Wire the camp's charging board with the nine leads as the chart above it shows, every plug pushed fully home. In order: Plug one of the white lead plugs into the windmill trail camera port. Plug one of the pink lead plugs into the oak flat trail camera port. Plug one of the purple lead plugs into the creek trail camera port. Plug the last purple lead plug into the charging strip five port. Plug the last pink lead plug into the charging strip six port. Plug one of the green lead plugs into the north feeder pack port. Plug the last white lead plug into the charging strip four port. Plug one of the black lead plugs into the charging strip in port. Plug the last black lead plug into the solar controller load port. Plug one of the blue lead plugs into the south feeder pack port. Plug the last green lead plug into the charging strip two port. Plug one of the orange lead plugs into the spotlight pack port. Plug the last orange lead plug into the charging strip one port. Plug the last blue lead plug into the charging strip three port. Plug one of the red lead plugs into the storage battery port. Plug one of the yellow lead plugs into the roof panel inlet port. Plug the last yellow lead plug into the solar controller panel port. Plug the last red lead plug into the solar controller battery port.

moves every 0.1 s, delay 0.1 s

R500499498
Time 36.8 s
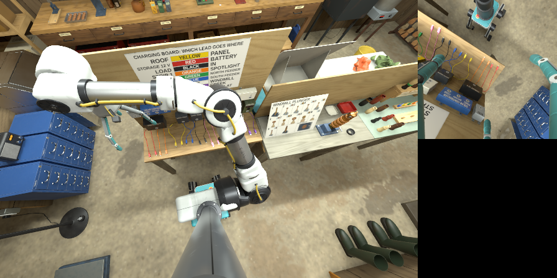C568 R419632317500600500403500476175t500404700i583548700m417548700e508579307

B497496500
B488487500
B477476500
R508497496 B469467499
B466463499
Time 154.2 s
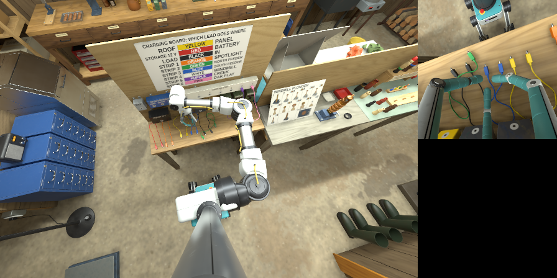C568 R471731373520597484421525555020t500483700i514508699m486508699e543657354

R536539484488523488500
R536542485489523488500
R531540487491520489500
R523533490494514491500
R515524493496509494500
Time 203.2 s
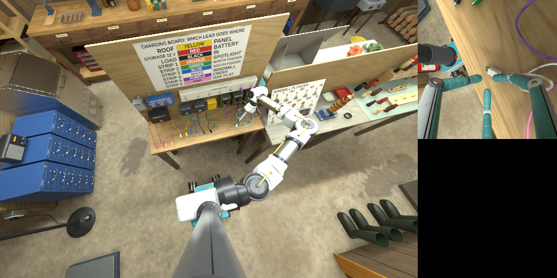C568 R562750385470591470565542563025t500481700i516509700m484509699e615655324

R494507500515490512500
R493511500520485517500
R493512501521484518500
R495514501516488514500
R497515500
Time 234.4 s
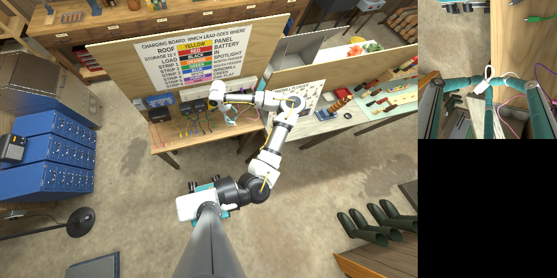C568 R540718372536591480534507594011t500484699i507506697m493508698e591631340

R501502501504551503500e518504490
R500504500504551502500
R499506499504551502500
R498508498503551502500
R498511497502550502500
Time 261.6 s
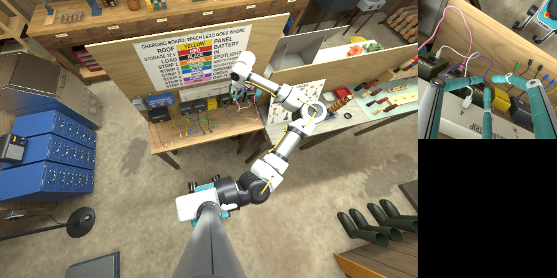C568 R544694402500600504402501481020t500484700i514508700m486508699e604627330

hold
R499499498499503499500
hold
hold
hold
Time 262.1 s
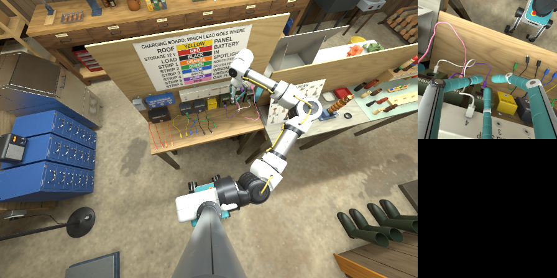C568 R544694401502600497400502495020t500484700i514508700m486508699e601627332

R499499498500500500500
hold
hold
R499498497
hold
R499498498
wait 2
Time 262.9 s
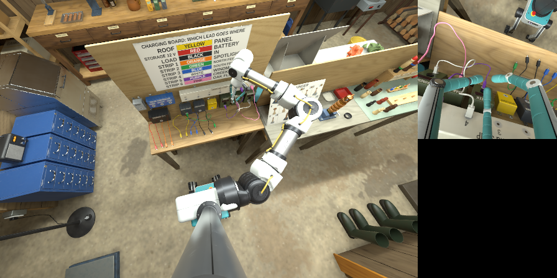C568 R544694401502600497400502495020t500484700i514508700m486508699e601627332

B500504500
B499515500
B499531500
B498544500
B498553500
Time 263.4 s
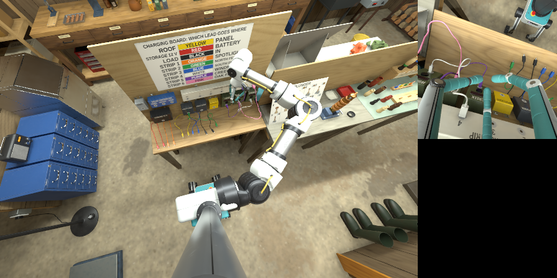C568 R539695400501600497400501495020t500484700i514508700m486508699e593626331

B498555500
B498551500
B498541500
B499526500
B499510500
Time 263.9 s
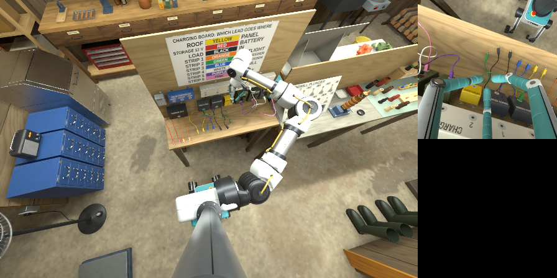C568 R545694402503600497400503495020t500484700i514508700m486508699e605626334

hold
hold
hold
hold
hold
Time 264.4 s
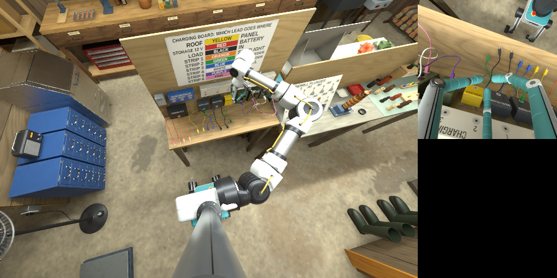C568 R544695401501600497400501495020t500484700i514508700m486508699e600627331

hold
hold
hold
hold
hold
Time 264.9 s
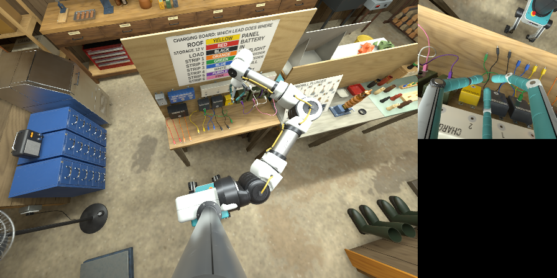C568 R544694401502600497400502495020t500484700i514508700m486508699e601627332

R499505497499503499500 B500500500
R497513496498507498500
R495526493497513496500
R494539491496518494500
R494552489495525492500e487513513
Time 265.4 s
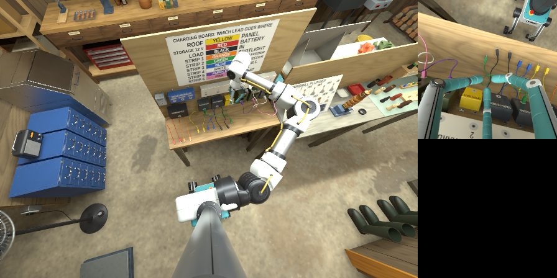C568 R543700400504600494400504504020t500484700i514508700m486508699e600628333

R493562487494529490500
R493568486494532488500
R492571486494533487500
R493571486495533485500e471525521
R492570486496533485500e468526521
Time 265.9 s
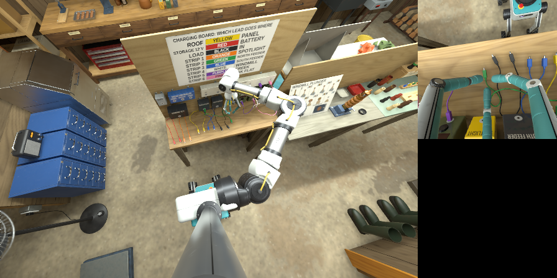C568 R541725395514597482412521542020t500484700i514508700m486508699e593634340

R493563487497530485500e469525518
R494555488498525487500e471524516
R495541491499519490500e477521512
R496528493500513493500
R498515495
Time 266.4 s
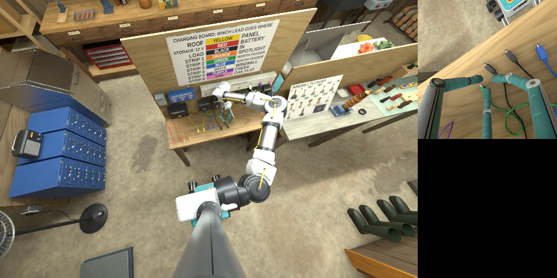C568 R540748390523593471438537569020t500484700i514508700m486508699e581643347

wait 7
R499498499
hold
hold
R499507490497505498500
R499515483495508496500
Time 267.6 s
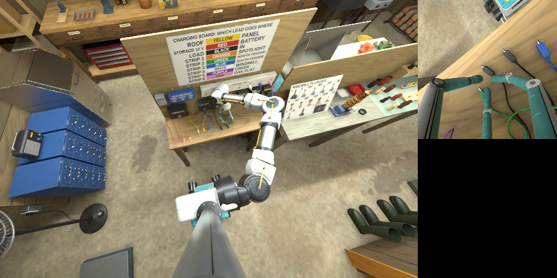C568 R540751389524592470442538572020t500484700i514508700m486508699e579646348

R499520483495508496500
R499518489
R500513494
R500508497
hold
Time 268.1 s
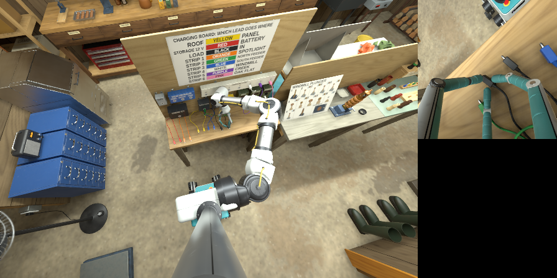C568 R540757384525590464449544574020t500484700i514508700m486508699e577650349

hold
hold
Rt500503500i497498500m502499500
Rt500503499i496498499m504498499
Rt500509497i488493496m512494496
Rt500516494i481489492m520489492
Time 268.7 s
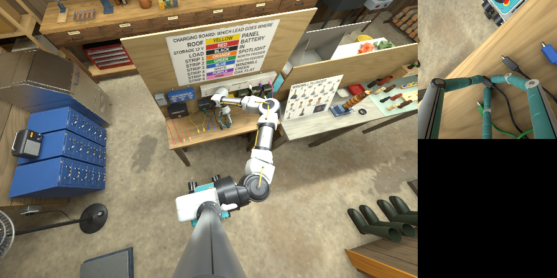C568 R540758384525590464449544574016t500485700i512507700m487507699e576650349

R499498498t500519493i477487489m524487489
R500498494499497499500m523487490
R501499489498493498500
R501499481496488496500t500508497i479494492m521493492
R502500475495485495500t500506498i481497494m519496493e494498502
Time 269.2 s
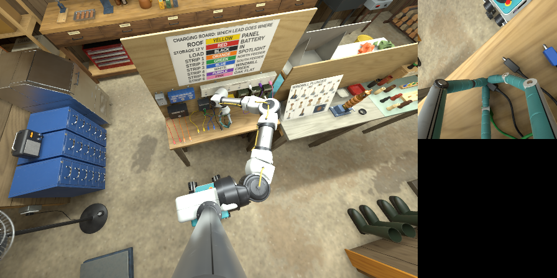C568 R540758383526589464447545572005t500494696i510502697m490502698e576650349

R502499475495486495500t500504499i483499495m517497494
R502499478496488496500t500503499i484500495m516498495
R501499485497492497500t500501500i485500496m515499496
Rt500500501i490500497m511500497
Rt500499501i497500499m504500499
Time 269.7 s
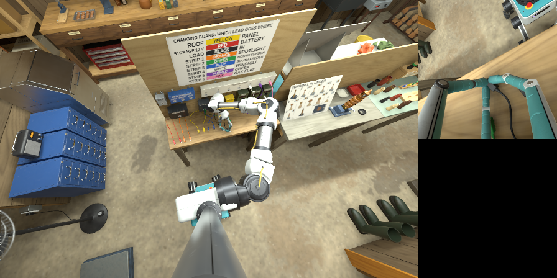C568 R542759375538585464438552559005t500495696i510503698m489503698e575650349

Rt500499500i501500500m500500499
Rt500498500i501500500m499500500
Rt500497500i501501500
Rm500501500
R499499499499500499500
R499501501496502496500
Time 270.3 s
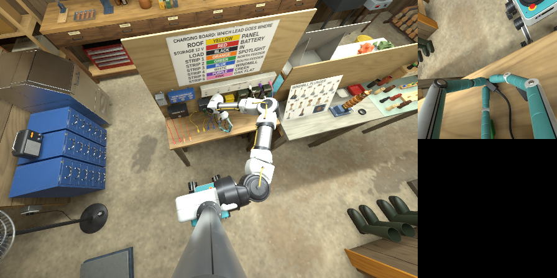C568 R542759374539585464438553558011t500491697i512504698m487504699e575650349

R497503503493504492500
R497503503493504493500
R497501502
hold
hold
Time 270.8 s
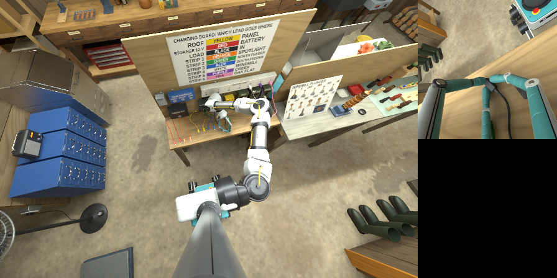C568 R542759375543579456444561556012t500490697i512504698m487505699e568653351

hold
Rt500502499
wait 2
R496498502502500501500
R494498505503499502500t500494503i499502501m502502501
R494498504t500498501i495500499m505500499
R496498502t500502500i492497498m508497498
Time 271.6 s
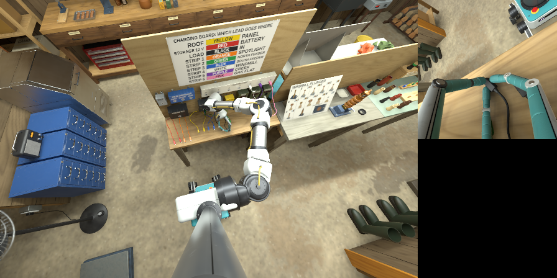C568 R541759376542580458443560557013t500488698i512506699m488506699e567653352

R498497500t500506498i490496496m510496496
R498494499t500506498i489495496m511495496
R499492499i488495496m512495496
R499490499t500505499i486495495m514495495
R500490499i485494494m516495494
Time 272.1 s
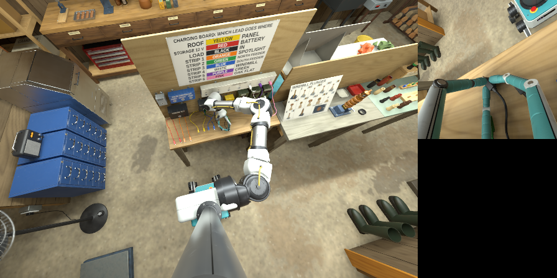C568 R540758377542581459443559557008t500492697i510504698m489504698e567653351

R499490498t500506498i483494493m517494493
R499491498t500506498i482493493m518494493
R499492498t500507497i480493492m520493492
Rt500508497i479492491m521493491
R500496499t500509497i477492491m523492491
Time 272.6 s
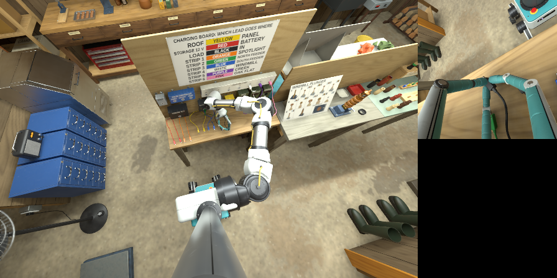C568 R540755377542581459443559557006t500494697i510504698m490504698e568651351

Rt500509497i476491490m525491490
Ri475491489m525491489
R499498499m526491489
Ri474491489m526492489
Ri474492489
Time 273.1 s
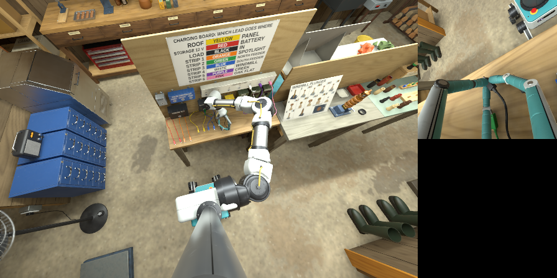C568 R540754377542581459443559557005t500495696i510504698m490504698e569651351

hold
R499500499m526492489
R500505499m527493489
R500510498t500505498i480494492m520494492
R500510498t500502500i493498498m507498498
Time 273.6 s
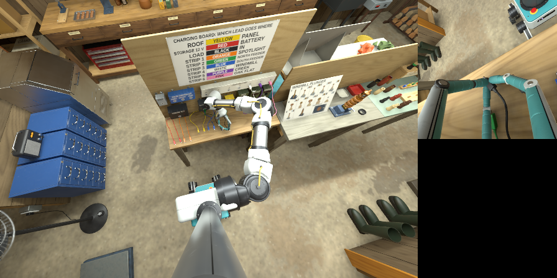C568 R540756377542581458443559557005t500495696i510504698m490504698e568652351

Rt500499500i501500500m499500500
Rt500498500i501501500
Rt500498500i501501500m499501500
Rt500497500i501501500m499501500
Rt500497500i502501499m498502499
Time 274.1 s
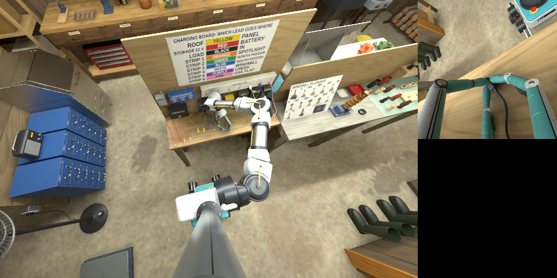C568 R540758377542581458443559557010t500493696i512506699m488505699e568653351

R499498499
Rt500497501i501501500m498501500
Rt500495502i501502501m499501501
R499497499t500494502i501502501m499502501e499498500
R499490499t500495502e499492500
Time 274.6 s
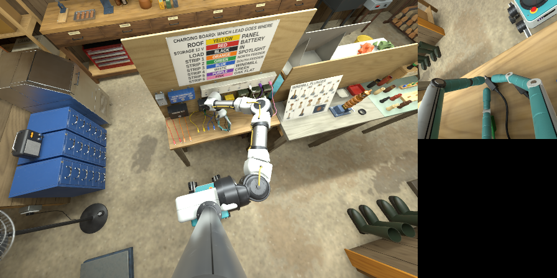C568 R540757377542581459443559557018t500487698i514508699m485507699e568653351

R499483498t500497501e503491499
R499483498t500498501i501501501e503491499
hold
hold
hold
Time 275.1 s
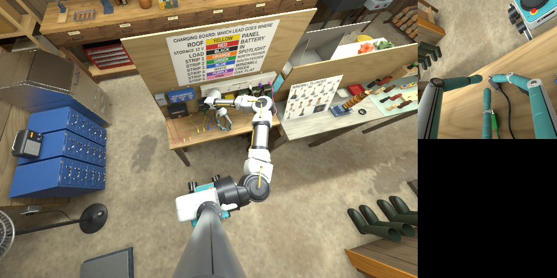C568 R540753377542581459443559557023t500482700i516509700m485509699e568649351

hold
R499497500t500501499i499499499
R499496501501500501500t500501500i499499500m501500501
R499495502m501500500
R499494503502500502500
R499494504502500502500
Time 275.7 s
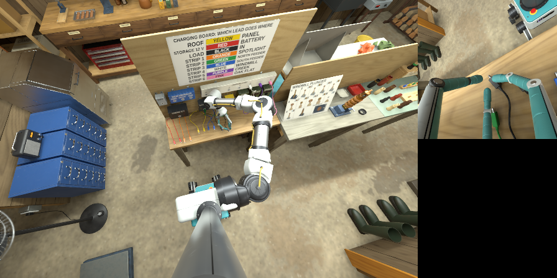C568 R540752377541581459442558557021t500483700i515508700m486509700e569648351

R499494505503500502500
R498496505503500502500
R498497505503500502500
R498498504502500502500
R499499503
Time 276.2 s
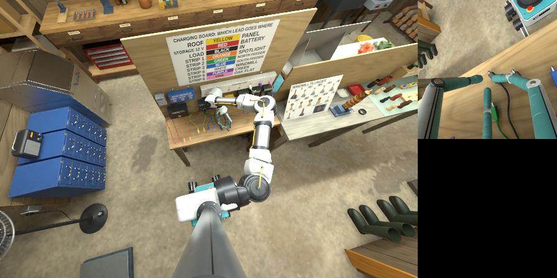C568 R540751380539584462441555559021t500483700i515508700m486508699e571647350

hold
hold
hold
hold
R499507494501509501500
R500515490501517502500
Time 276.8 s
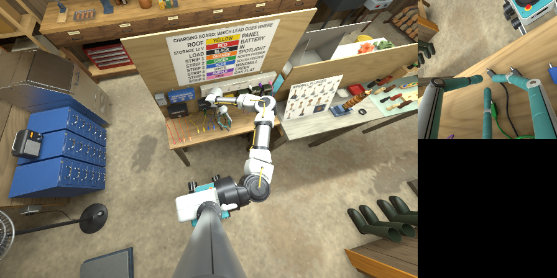C568 R539751381538585463440553560021t500483700i515508700m486508699e571647350

R500520490501516501500
R501519493
R499513496
R499508498t500503500i497498500m502499501
Rt500503499i496498498m502498499
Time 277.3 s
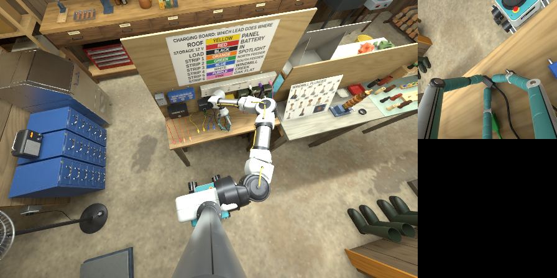C568 R539758378531585458450552569020t500483700i515508700m486508699e573651350

Rt500509497i488493495m510494496
Rt500515494i480489492m519489492
Rt500518493i476487490m523487490
Rm523489490
R499500498t500513496i477491490m523491490
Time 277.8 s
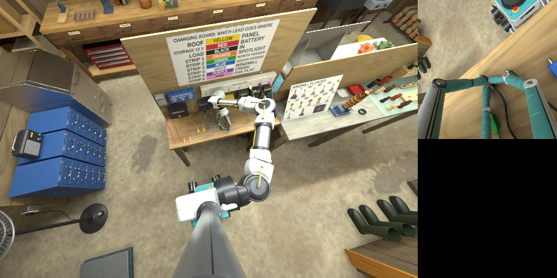C568 R539758378531585458450552569007t500492696i510503698m489503698e573652350

R499501496498496499500m524491490
R498501493495491497500t500511497i476491490
R498502491494487495500t500510497e479506506
R498502489493486494500e477506506
R499502491495489495500t500508498i478493491m522493491e483505504
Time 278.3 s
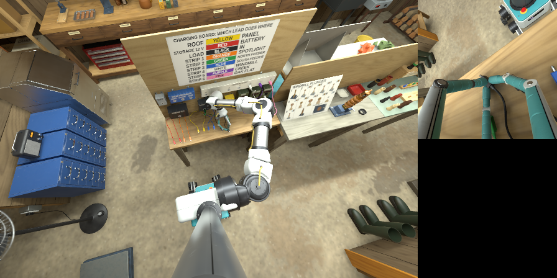C568 R539758376539581457445558560006t500494696i509504698m489504698e568653351

Rt500507498m522494492e490502502
R500499496t500506499i479494492m521495493
R500496498t500507498i476493490m524493490
R500493498t500508498i474492489m526492489
R500490498i474492488m527492488
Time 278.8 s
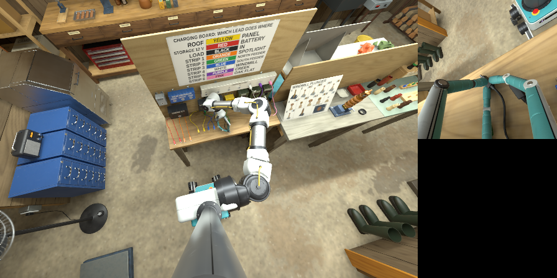C568 R539758375544579457443561555006t500494696i509504698m489505698e565652352

R500489499i473492488
R500490499t500506498m528492488
R499491499m527493489
R499493499i473493488
R499494498t500505498
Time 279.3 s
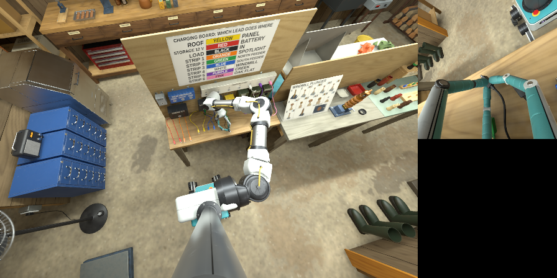C568 R540755375544579457443561555005t500495696i509505698m489505698e566651352

hold
Rt500504499m527494489
R499498499i473494489
Ri473494488
Rt500503499
hold
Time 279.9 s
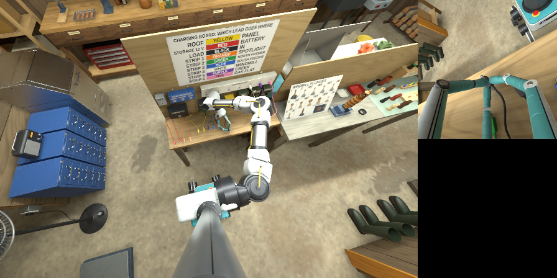C568 R539754375544579457443561555005t500495697i509505698m489506698e567650352

hold
R501497492500498501500t500502499i473495488m528495488
R503495484499496502500i472495488
R506491472499493505500t500502500
R507487461499490508500
R505479455499483513500t500501500
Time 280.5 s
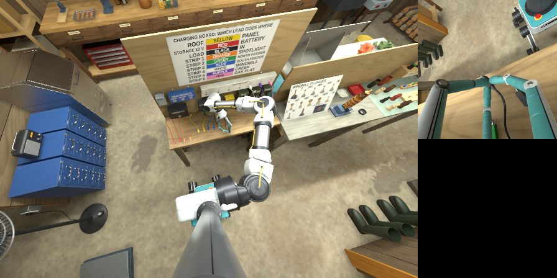C568 R541753370543580459439560552006t500495697i509505698m490506698e571648350

R500470455499475518500e551476478
R491459464500465523500
R482451475501457526500
R473446489504449527500
R468444502507443525500e534480476
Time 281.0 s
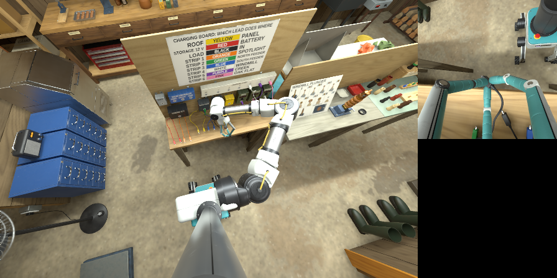C568 R536738358531593479407534512006t500495697i509505698m490506698e593638340

R464448516512439521500e525481480
R463453527515438516500t500501500
R462459538519438511500
R462464547522438506500
R463467552525440501500e507500495
